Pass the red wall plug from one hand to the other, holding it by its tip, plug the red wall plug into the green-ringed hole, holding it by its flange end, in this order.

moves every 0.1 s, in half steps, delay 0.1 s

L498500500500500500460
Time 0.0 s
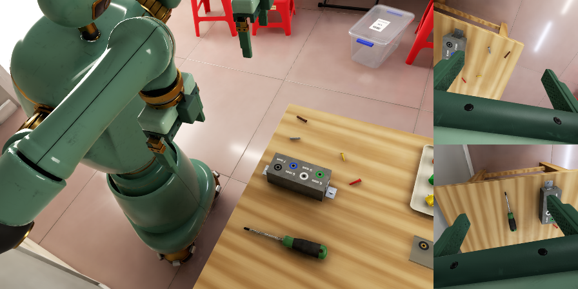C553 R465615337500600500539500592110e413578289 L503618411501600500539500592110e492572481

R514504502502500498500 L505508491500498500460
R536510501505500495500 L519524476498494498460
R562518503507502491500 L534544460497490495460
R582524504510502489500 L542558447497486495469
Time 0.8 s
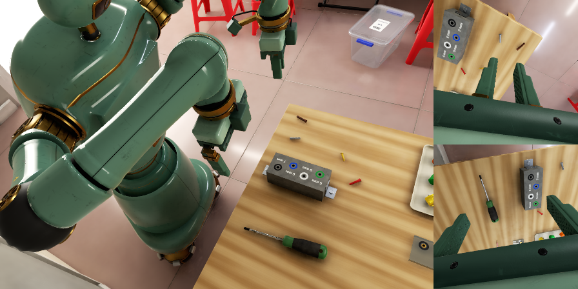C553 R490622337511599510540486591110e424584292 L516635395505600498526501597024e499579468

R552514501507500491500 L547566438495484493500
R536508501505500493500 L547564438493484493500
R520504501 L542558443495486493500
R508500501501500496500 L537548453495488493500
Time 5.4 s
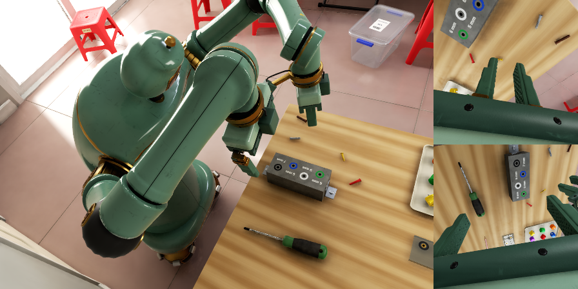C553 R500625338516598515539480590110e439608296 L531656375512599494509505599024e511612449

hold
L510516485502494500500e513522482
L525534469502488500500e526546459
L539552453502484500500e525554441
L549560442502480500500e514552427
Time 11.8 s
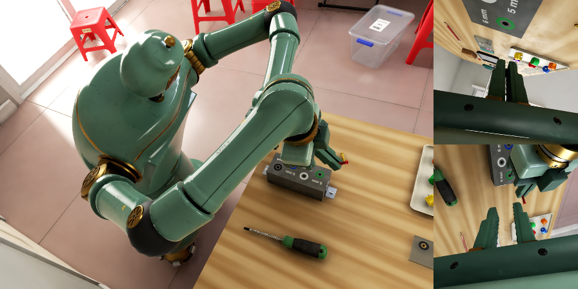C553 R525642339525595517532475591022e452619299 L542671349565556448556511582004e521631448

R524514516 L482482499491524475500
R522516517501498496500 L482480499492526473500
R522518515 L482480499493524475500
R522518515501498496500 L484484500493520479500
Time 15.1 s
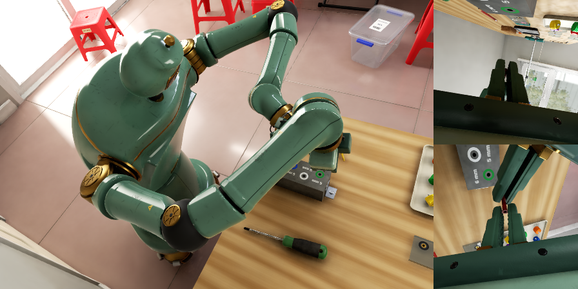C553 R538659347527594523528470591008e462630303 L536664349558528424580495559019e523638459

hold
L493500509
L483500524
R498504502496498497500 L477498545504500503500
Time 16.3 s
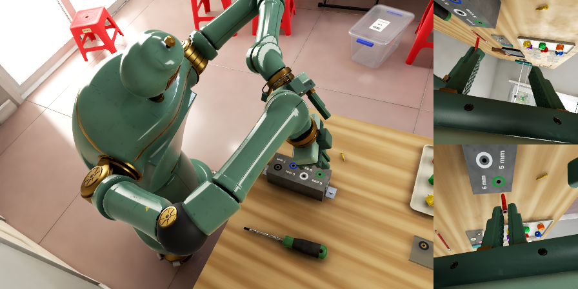C553 R535669350543590494523495597008e461629301 L534662375549551429581503558070e514630486

R498516502489500494500
R498510500
R498504500498500498500
hold
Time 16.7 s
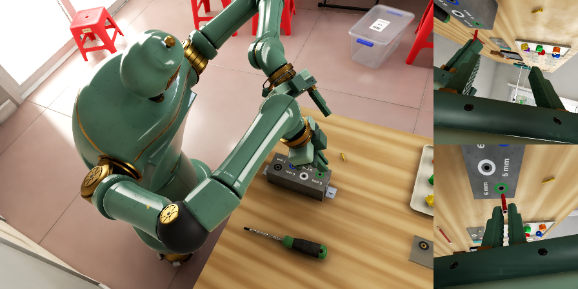C553 R535672350546588490523499597008e461629302 L535662376548553430581503558070e514630487

hold
hold
R498502500
R498506502
R498508502
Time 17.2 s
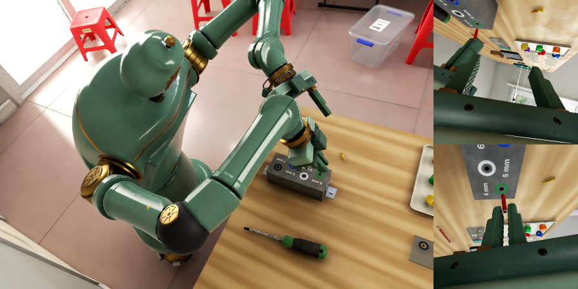C553 R535673350546588490523499597008e461629302 L535662376548553430581503558070e514630486

R498510502
R498510500
R498510500
R498510502
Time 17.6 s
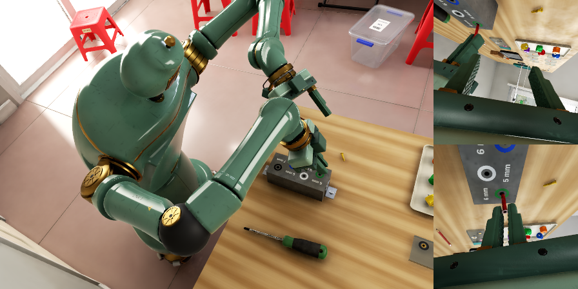C553 R535675350546588490523499597008e461630301 L535662376548553430581503558070e514630486

R498512502
R500496500
hold
hold
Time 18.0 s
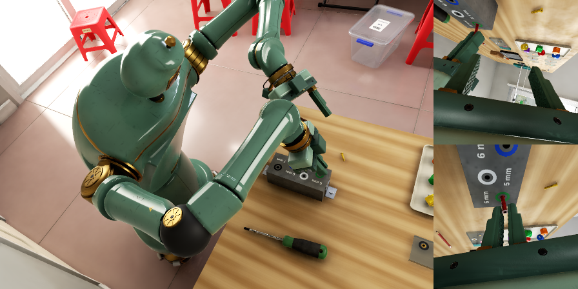C553 R535675350546588490523499597008e461630301 L535662376548553430581503558070e514630486

hold
hold
hold
R498484502
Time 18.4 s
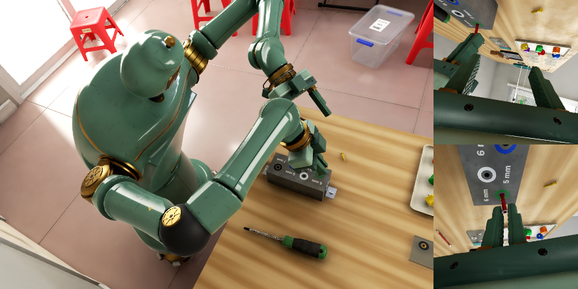C553 R535675350546588490523499597008e461630301 L535662376548553430581503558070e514630487

R498474502
R498480502
hold
R500498500
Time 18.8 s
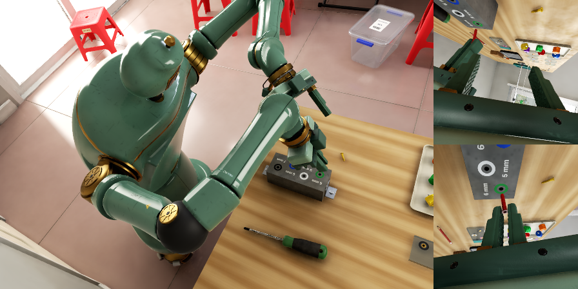C553 R535672350546588490523499597008e461628302 L535662376548553430581503558070e514630486

hold
hold
R498502500502500498500
R500506500504500499500
R500510500504500499500
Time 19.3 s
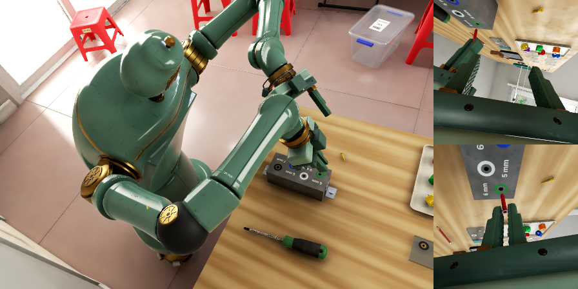C553 R535672350547588491523498597008e461629302 L535662376548553430581503558070e514630486

R500510500
R498510500
R498510500
R498510500
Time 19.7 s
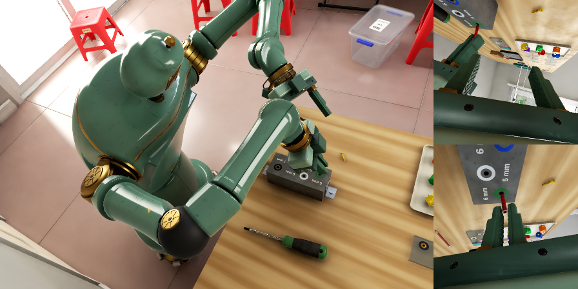C553 R535675350547588492523497597008e461630300 L535662376548553430581503558070e514630486

R498510500
hold
hold
R500498502
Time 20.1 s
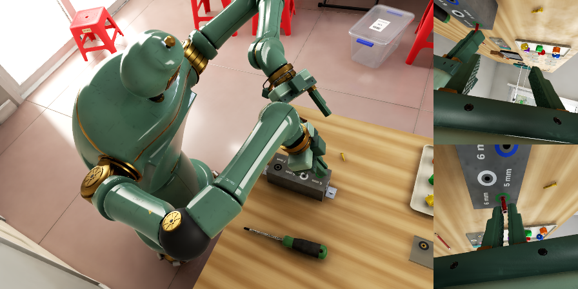C553 R535676350547588492523497597008e461631300 L535662376548553430581503558070e514630486

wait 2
R500502502
R500506500
R500510500
R500512500
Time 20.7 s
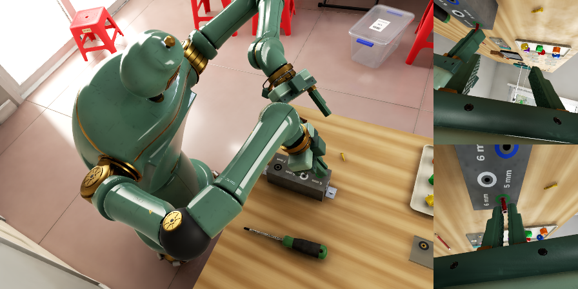C553 R535677350547588492523497597008e461632300 L535662376548553430581503558070e514630486

R500516502
R500520502
R500518500
hold
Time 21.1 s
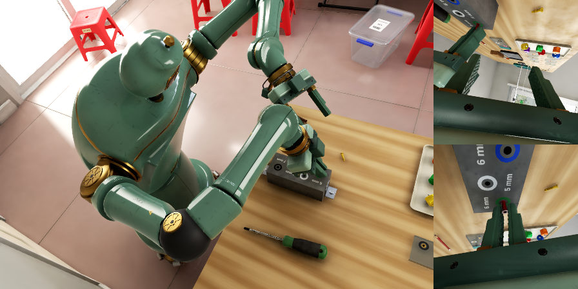C553 R534679350547588492523497597008e461632300 L534662376548553430581503558070e514630486

hold
R502502500
R502498500500500500510
R502496500500500500508
R500494500
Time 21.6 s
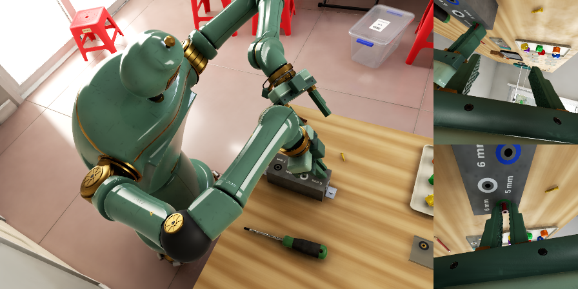C553 R535679350547588492523497597018e461633300 L535662376548553430581503558070e514630487

R498484502
R498476500
R500478500
hold
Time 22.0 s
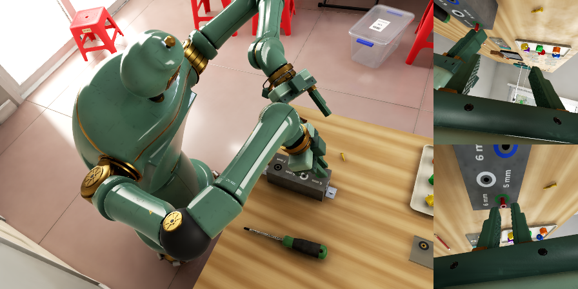C553 R535676350547588492523497597016e461631300 L535662376548552430581503558070e514630486

hold
R498498500
R498498500500500500484
hold
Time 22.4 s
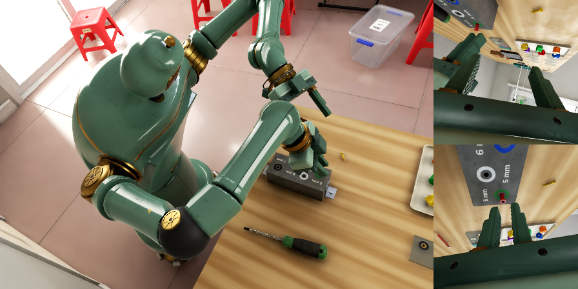C553 R535675350547588492523497597016e461631300 L535662376548553430581503558070e514630486

hold
hold
hold
R498504500
R498510500
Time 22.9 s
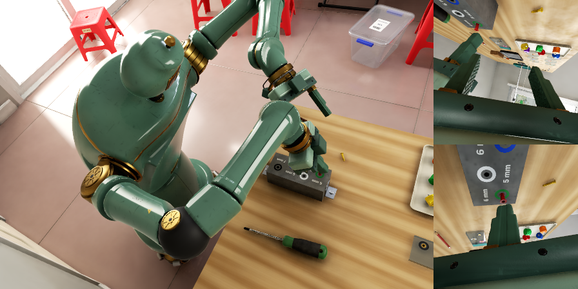C553 R535675350547588492523497597000e461631300 L535662376548553430581503558070e514630486

R500512500
R500512502
R500516502
R500522502
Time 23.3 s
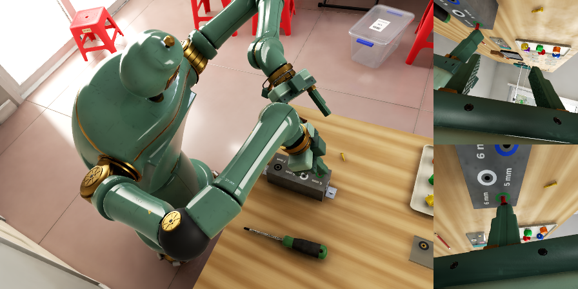C553 R535677349547588492523497597000e461632300 L534662376548552430581503558070e514630486

R500524500
R500528500
R500528502
R500520502
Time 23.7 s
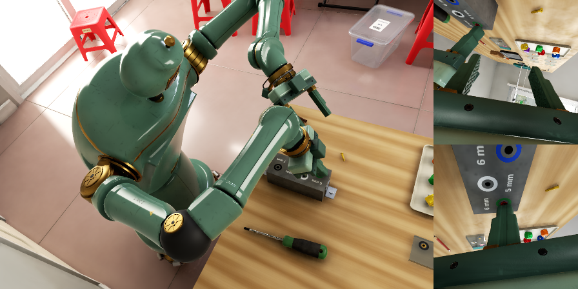C553 R535679349547588492523497597000e461633300 L535662376548553430581503558070e514630487

R500518502
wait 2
R498492502
R492464501502500502540
R481426503500500500540
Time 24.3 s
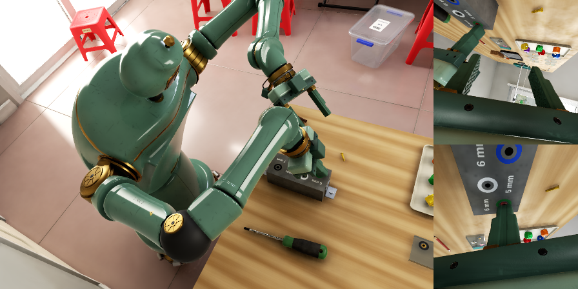C553 R535679350547588492523497597000e461633300 L535662376548553430581503558070e514630486

R467406505500500500540
R463418505500500500539
R465440503
R471460502
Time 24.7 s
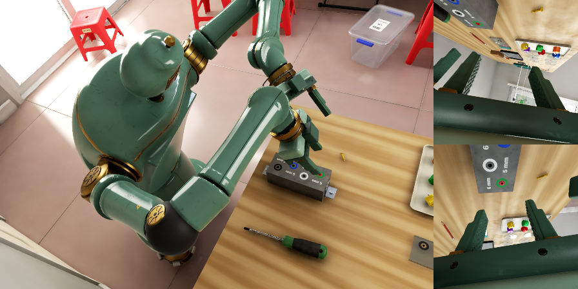C553 R530663350547588492523497597069e457623300 L534662376548552430581503558070e514630486

R477472503
R488488502
hold
hold
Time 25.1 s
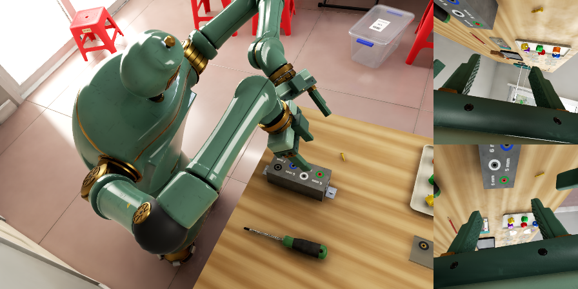C553 R525657351547588492523497597070e454620300 L535662376548552430581503558070e514630486

R498498500
hold
hold
hold
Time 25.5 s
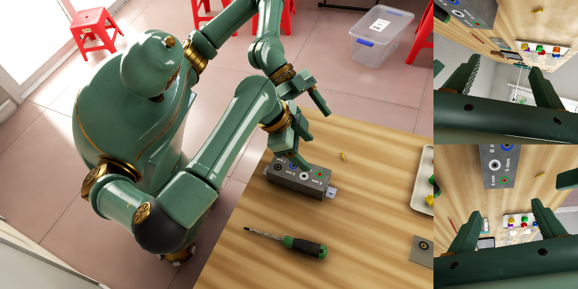C553 R525657351547588492523497597070e454620300 L535662376548553430581503558070e514630486

hold
hold
hold
hold
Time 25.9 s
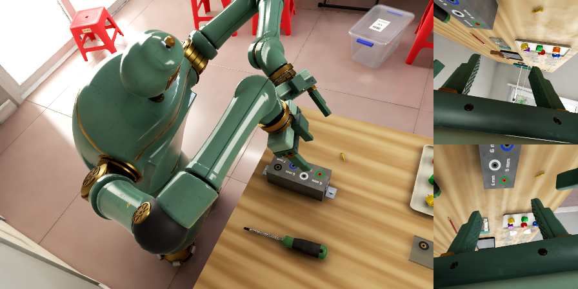C553 R525657351547588492523497597070e454620300 L535662376548553430581503558070e514630486

done
